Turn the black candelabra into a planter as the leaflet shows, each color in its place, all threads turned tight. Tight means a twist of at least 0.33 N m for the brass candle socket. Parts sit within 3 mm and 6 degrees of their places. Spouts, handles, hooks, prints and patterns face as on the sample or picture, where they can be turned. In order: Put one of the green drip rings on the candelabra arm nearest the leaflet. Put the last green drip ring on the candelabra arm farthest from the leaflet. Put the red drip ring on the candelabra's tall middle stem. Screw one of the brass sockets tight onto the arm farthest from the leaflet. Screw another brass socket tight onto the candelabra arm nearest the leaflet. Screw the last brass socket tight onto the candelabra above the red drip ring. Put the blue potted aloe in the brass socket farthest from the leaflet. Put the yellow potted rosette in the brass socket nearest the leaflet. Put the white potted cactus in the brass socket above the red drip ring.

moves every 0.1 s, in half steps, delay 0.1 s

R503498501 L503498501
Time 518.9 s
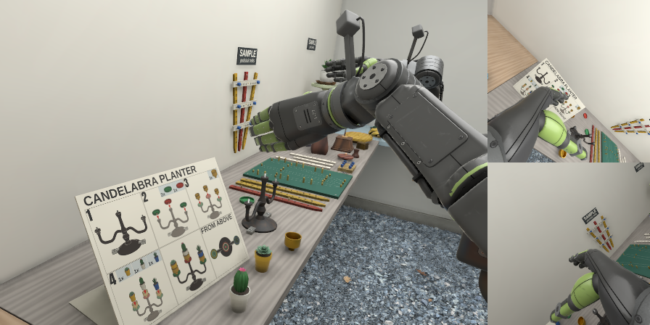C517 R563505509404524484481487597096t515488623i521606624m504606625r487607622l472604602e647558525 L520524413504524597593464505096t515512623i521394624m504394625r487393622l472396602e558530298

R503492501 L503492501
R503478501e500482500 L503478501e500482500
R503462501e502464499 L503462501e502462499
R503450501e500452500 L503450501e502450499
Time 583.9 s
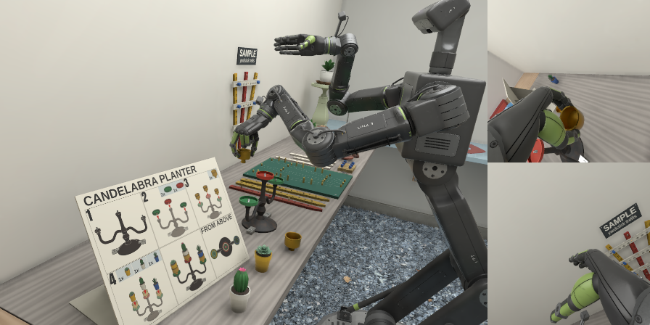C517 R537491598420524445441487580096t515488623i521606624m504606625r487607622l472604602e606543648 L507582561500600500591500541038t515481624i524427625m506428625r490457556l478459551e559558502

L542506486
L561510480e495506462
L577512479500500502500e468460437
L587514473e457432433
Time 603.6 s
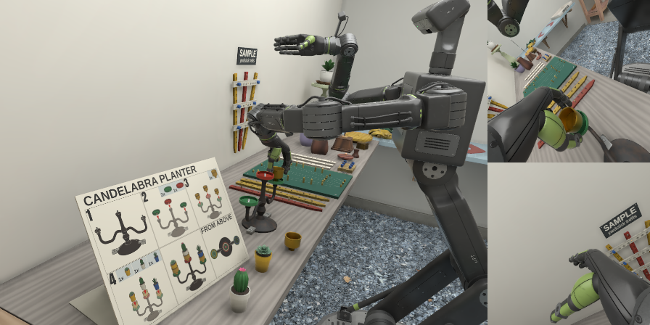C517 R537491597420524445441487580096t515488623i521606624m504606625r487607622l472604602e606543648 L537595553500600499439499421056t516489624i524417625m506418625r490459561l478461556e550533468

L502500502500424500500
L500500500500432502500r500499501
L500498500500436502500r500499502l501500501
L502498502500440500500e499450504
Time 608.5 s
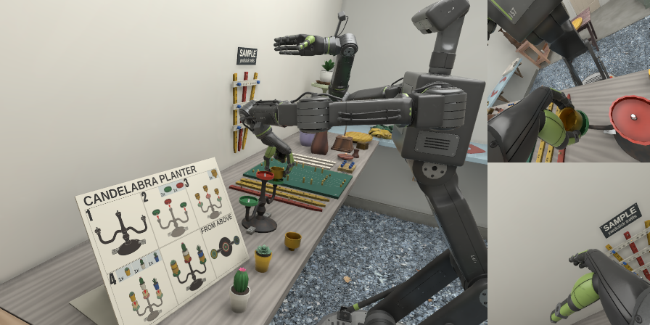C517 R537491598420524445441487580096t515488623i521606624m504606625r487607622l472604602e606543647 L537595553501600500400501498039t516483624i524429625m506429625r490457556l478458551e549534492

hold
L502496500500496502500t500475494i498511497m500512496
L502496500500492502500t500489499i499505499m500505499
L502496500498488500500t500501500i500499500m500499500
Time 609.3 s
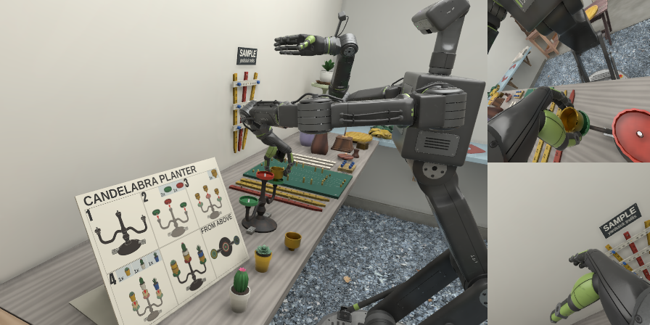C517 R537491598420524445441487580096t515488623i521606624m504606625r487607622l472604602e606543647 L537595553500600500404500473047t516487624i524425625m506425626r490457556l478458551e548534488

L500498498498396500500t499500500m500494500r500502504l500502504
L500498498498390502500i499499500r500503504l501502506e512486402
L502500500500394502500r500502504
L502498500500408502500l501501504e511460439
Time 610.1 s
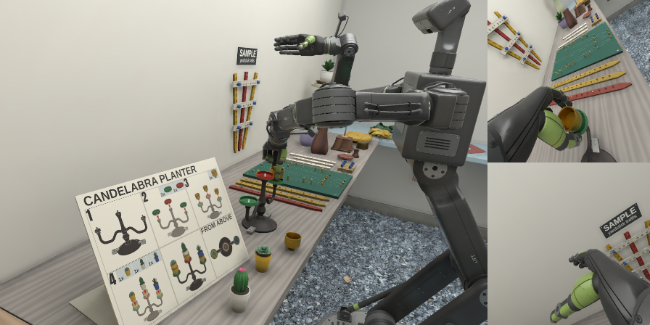C517 R537491598420524445441487580096t515488623i521606624m504606625r487607622l472604602e606543647 L536595553500600499501499400055t515489625i524418626m506418626r490461565l479461559e551524459

L502498500500444500500r500499501
L502498500500444500500
L502500500500442500500
L500498498500430502500
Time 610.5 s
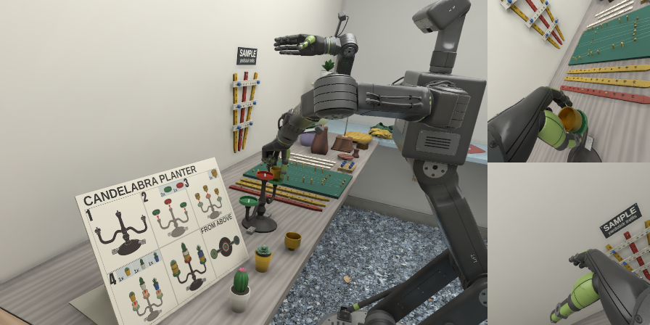C517 R537491598420524445441487580096t515488623i521606624m504606625r487607622l472604602e606543648 L537595553501600499541499409055t515489625i524418626m506418626r490460566l479461559e551518459

L498498498500418502500e493530526
L498498500500406502500
L500498500498396502500
L500496500498388502500e486532586
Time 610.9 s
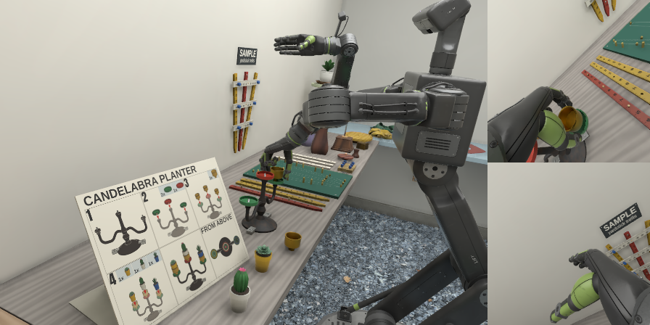C517 R537491597420524445441487580096t515488623i521606624m504606625r487607622l472604602e606543647 L536595553501600500587500450055t515489625i523418626m506418626r490460566l479461559e550525464

L500496498498386502500t500499500i500501500m500502500
L502498498498400502500t500495500i500505500m500506500e496528588
L504500497498418500500
L504498497498446500500t500495500i500505500m500506500
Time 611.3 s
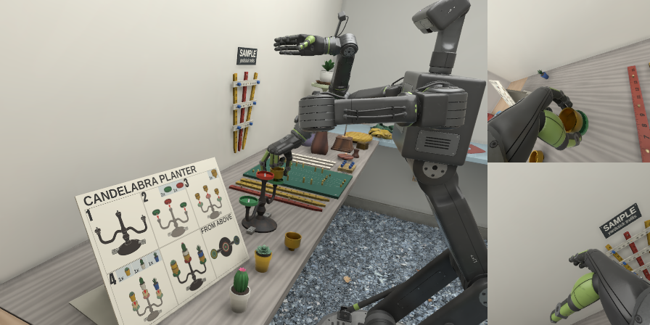C517 R537491598420524445441487580096t515488623i521606624m504606625r487607622l472604602e606543648 L535595553500600501597500524050t515486625i523421626m506421626r490460566l479461559e548532482

L504498497498476500500t500501500i500505500m500506500
Lt500501500i500505500m500506500
Li500505500m500506500
L502498498i500506500m500500499
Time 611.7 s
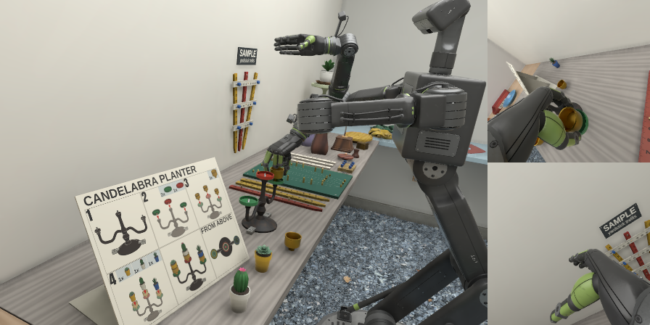C517 R537491598420524445441487580096t515488623i521606624m504606625r487607622l472604602e606543647 L536595553500600500591500541044t515486625i524427626m506427626r490460566l479461559e549534488

Lt501490499i500505499m500505498
L504498499500508498500t502473494i499512497m499513495r500500498l500499498
L502498500502538498500t504459487i498519494m499520492r500500497l501500497e496482470
L500498500502572500500i498520494l501500497
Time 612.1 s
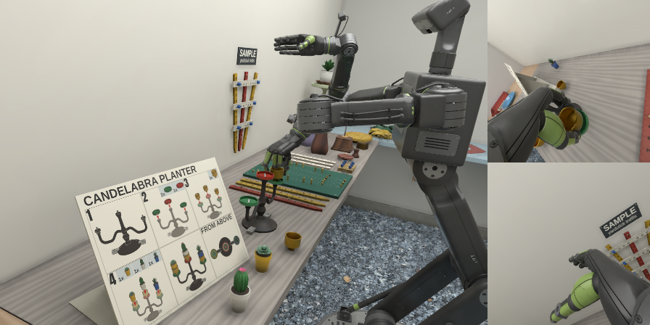C517 R537491598420524445441487580096t515488623i521606624m504606625r487607622l472604602e606543647 L536595553500600500593500535039t515483624i524428625m506429625r490460565l479461558e548534487

L500498500502596500500t502470492i498516496m500515495r500500497l501500497e501472420
L502498500502608500500t502471492i498515496r500500497
L502500500502612500500t502469491i498516495m500516494l500500498e512468412
L502500500500610498500t503464489i498518495m500518494r500500497l500500498
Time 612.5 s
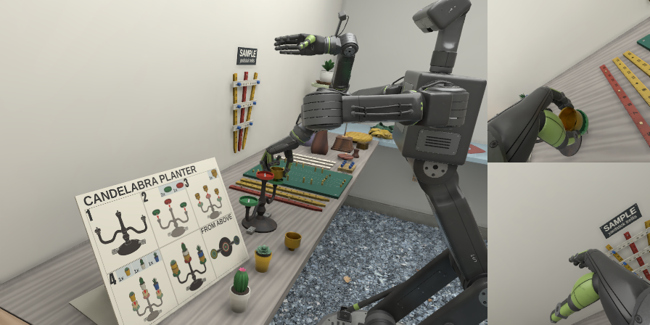C517 R537491598420524445441487580096t515488623i521606624m504606625r487607622l472604602e606543648 L536595554500600500594500465039t515483624i524429625m506429625r490460561l479461555e549528472

L504500499500596498500t504460486i498520494m499519493l500500498
Re500502500 L504500499502584498500t504458485i497521493m499520492r500499497l500499498e507456472
L506500499502576498500l500499498
L504498499502564498500e500452510
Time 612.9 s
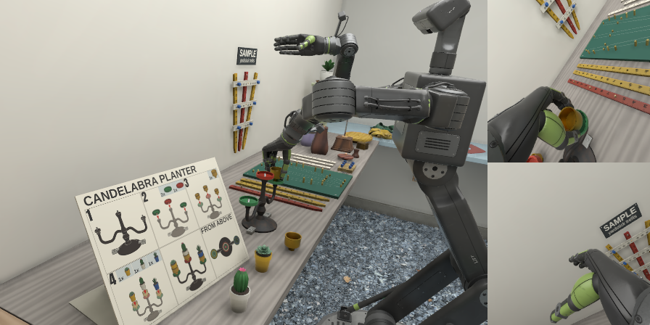C517 R537491597420524445441487580096t515488623i521606624m504606625r487607622l472604602e606543647 L536595553500600499549499413038t515482624i524429625m505429625r491460558l479460553e551520460

L504498499502554498500r499499499l500499499
L504498499500550500500
L504498499500550500500e499538494
L504498499500556500500t503459485r500499499l500499499e500572490
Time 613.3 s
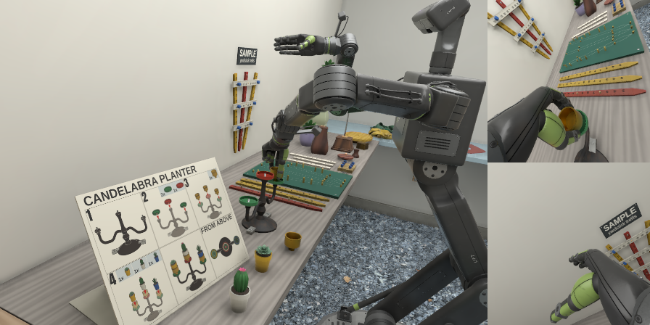C517 R537491598420524445441487580096t515488623i521606624m504606625r487607622l472604602e606543647 L536595553500600500512500401038t515483624i523429625m505430625r490459557l478459551e551514461

Re502498502 L506498497500566500500e499590496
L506498497502574500500
L506498497502584498500
L505498495500600498500
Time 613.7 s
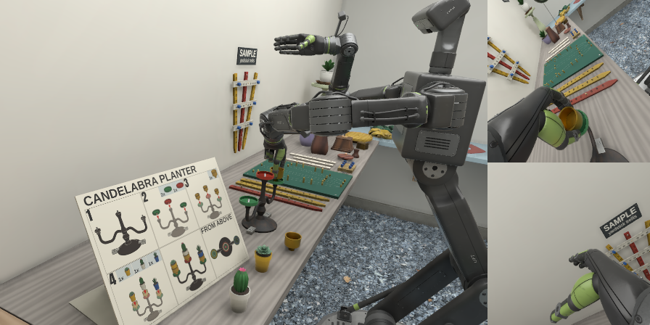C517 R537491598420524445441487580096t515488623i521606624m504606625r487607622l472604602e606543648 L536596553500600500464500407038t516482624i523428625m505429625r490458556l478458551e551529461

L503496495500610500500
L503496495502614500500e488508610
L503496495502608500500
L503496495500598500500
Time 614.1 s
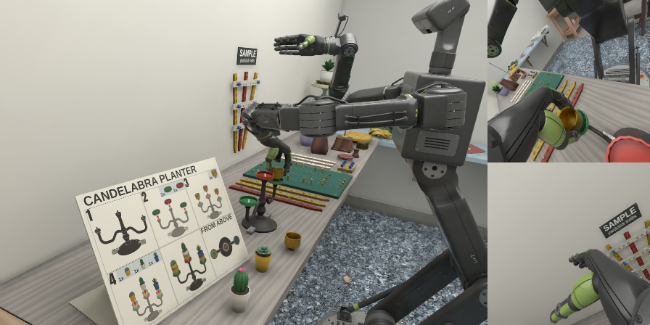C517 R537491598420524445441487580096t515488623i521606624m504606625r487607622l472604602e606543648 L536596553500600500408500460038t516482624i523428625m505430625r490458556l478458551e549534479

L503496495500570500500t499459485r500499500
L503496495500534498500
hold
L501496494t494459485i499523493m501518493
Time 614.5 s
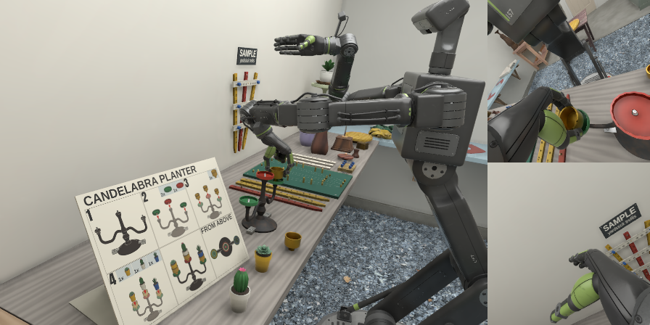C517 R537491598420524445441487580096t515488623i521606624m504606625r487607622l472604602e606543648 L537596553500600500400500499038t521482624i522428625m504431625r490457556l478458551e549534493

L501496494500502500500
Lt493460485
L503496495500508500500
L501496496500516500500t492460485m501519492
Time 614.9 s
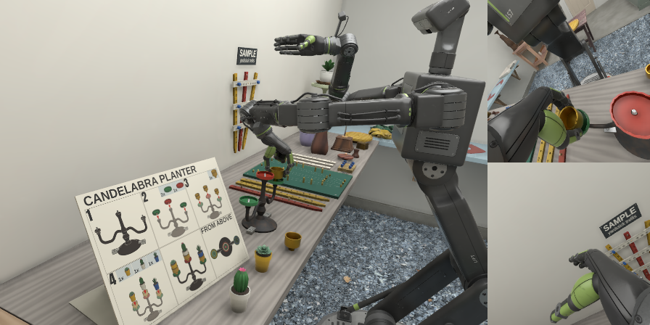C517 R537491598420524445441487580096t515488623i521606624m504606625r487607622l472604602e606543648 L536596553500600500400500500037t520482624i524428625m504430625r490457556l478458551e549534493

L501496496500518500500e502492522
hold
Lt492460485i497522493
hold
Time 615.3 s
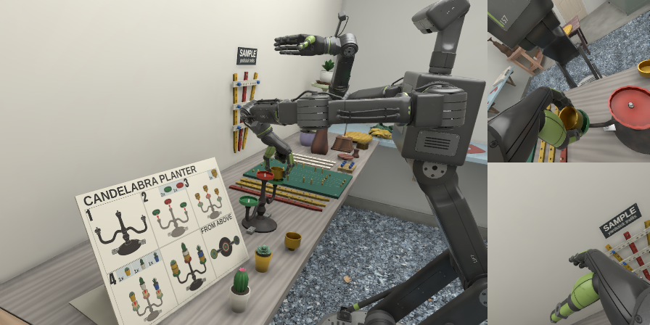C517 R537491598420524445441487580096t515488623i521606624m504606625r487607622l472604602e606543648 L536596553500600500400500508037t519482624i524428625m504430625r490457556l478458551e549533496

Lt491460485
Lt495479496i499511498m501510497
Lt501500500i501500500m500501500
Lt500502500i500498500m500498500
Lt500504500i500496500m500496500
Lt498508500i500490500m501489500r500501502l500501501
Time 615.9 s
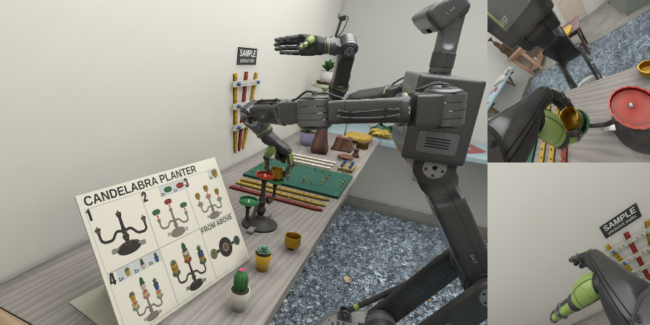C517 R537491598420524445441487580096t515488623i521606624m504606625r487607622l472604602e606543648 L537596553500600500400500508041t520484624i524426625m504429626r490457556l478458551e549533496

Lt496508500i500489500m502487500r500500504l501502505
Lt496504500i500494500m502491500r500501504l500501504
Lt497500500m501497500r500502506l501502504
Lt499498500r500502505l500501504
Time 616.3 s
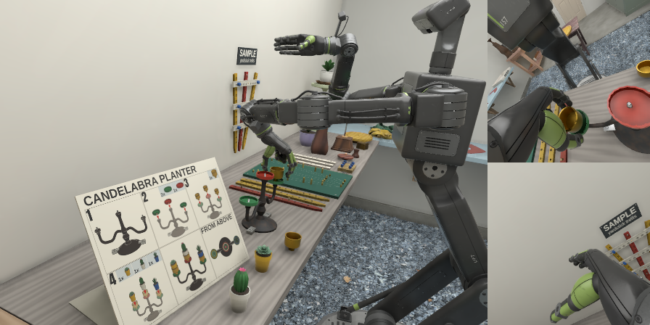C517 R537491598420524445441487580096t515488623i521606624m504606625r487607622l472604602e606543648 L536596553500600500400500509060t517492624i524416625m506416626r490458560l478460554e549533496

Lm500501500r500501504l501501504
hold
Lt499499500r500500502
Ll500500501
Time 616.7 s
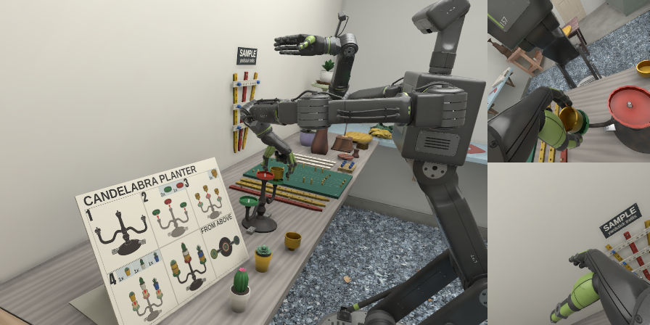C517 R537491598420524445441487580096t515488623i521606624m504606625r487607622l472604602e606543648 L536596553500600500400500509057t515489624i524417625m506417626r490460565l479461559e549533496

hold
hold
L503500495
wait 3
L502478498t500503500i500498500m500498500
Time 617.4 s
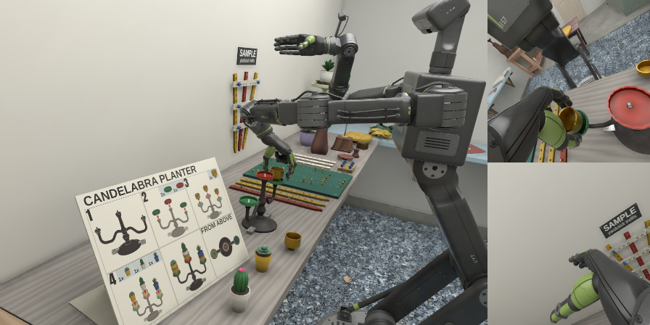C517 R537491598420524445441487580096t515488623i521606624m504606625r487607622l472604602e606543648 L537596553500600500400500509057t515489624i524417625m506417626r490460566l479461559e549533496

L500458498500498500500
L484450493500480500500
L467454486500460500500
L450468481500444500500
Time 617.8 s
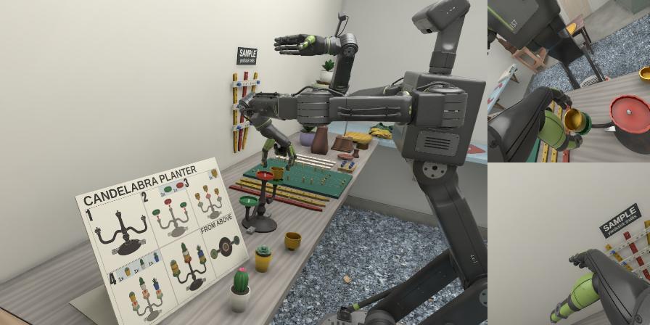C517 R538491598420524445441487580096t515488623i521606624m504606625r487607622l472604602e606543648 L534588552500600500400500499061t515492624i524415625m506415626r490460566l479461559e549530494

L446482482500436500500e496488468
L445494480500434500500
L448500481500434502500
L454506482500434502500
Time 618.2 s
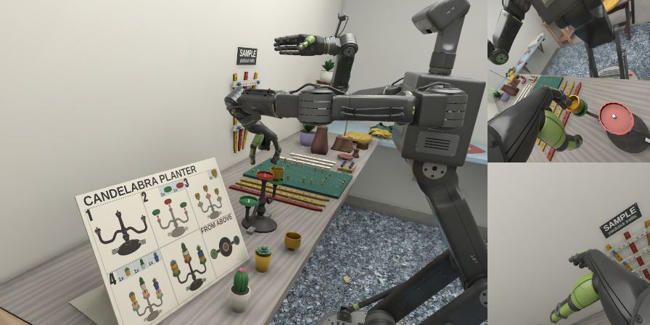C517 R537491598420524445441487580096t515488623i521606624m504606625r487607622l472604602e606543648 L522585548500600500411500454062t515492624i524415625m506415626r490460566l479461559e548528486

L456510482500434500500
L458512481500434500500
L458514481498434502500e507502452
L462516481498436502500e504498457
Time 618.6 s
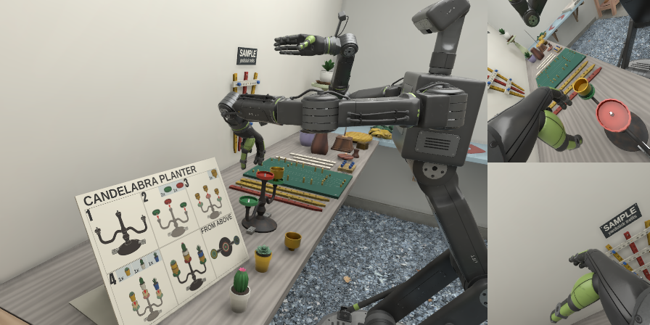C517 R537491598420524445441487580096t515488623i521606624m504606625r487607622l472604602e606543648 L512588545500600500444500417062t515492624i524415625m506415626r490460566l479461559e548530476

L464518480500436502500e508500454
L467520478500434500500e510504453
L469520475500434500500e512500455
L470522473500434500500e509494462
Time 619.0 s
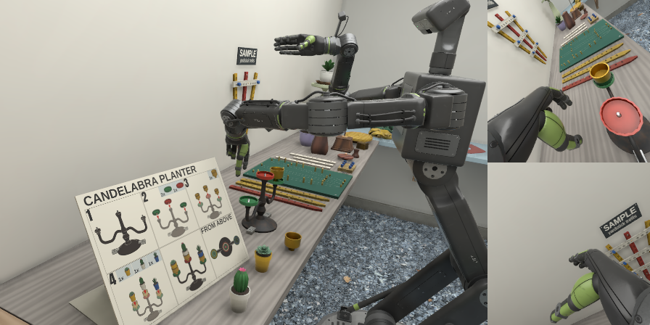C517 R537491597420524445441487580096t515488623i521606624m504606625r487607622l472604602e606543648 L503592541500600499490500401062t515492624i524415625m506415626r490460566l479461559e550530465

L472522473500434502500
L474522472500432502500
L476524470500432502500
L476524470500434500500
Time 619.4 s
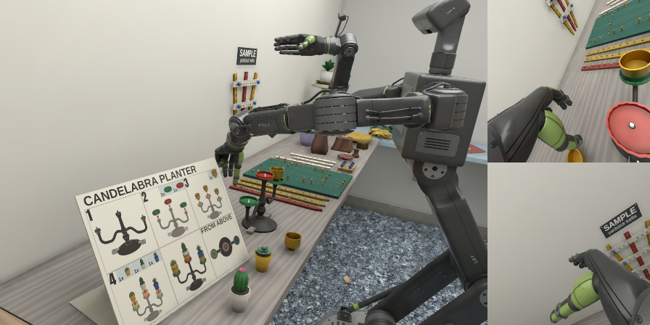C517 R537491597420524445441487580096t515488623i521606624m504606625r487607622l472604602e606543648 L497597535500600500538500408062t515492624i524415625m506415626r490460566l479461559e552528457

L478524468500436500500
L478524468498436500500
Re500502498 L478526468498434500500e497500507
L477528464500434502500
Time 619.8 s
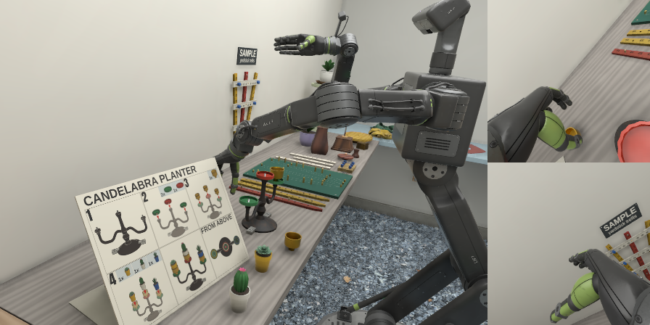C517 R537491597420524445441487580096t515488623i521606624m504606625r487607622l472604602e606543648 L492603528500600500576499435062t515492624i524415625m506415626r490460566l479461559e553523456

L476532458500434502500
L476532458500436502500
L478530459498440502500
L483524466498454500500
